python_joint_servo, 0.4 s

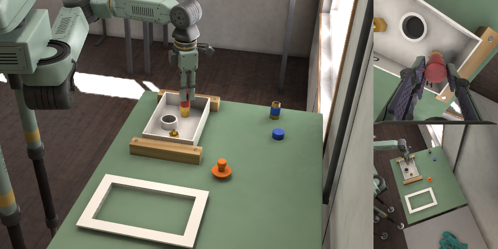R joints -91 103 76 121 72 95 -48, 577 186 95, 0 0 -100, -26 97 0, 34. Torso joints 613. Base. Camera 555 -1062 827, 2 82 -57, 100 -2 1
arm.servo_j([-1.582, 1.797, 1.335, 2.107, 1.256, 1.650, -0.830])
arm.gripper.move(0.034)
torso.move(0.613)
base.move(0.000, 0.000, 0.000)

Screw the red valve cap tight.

arm.servo_j([-1.564, 1.735, 1.301, 2.105, 1.289, 1.714, 0.116])
arm.gripper.move(0.000)
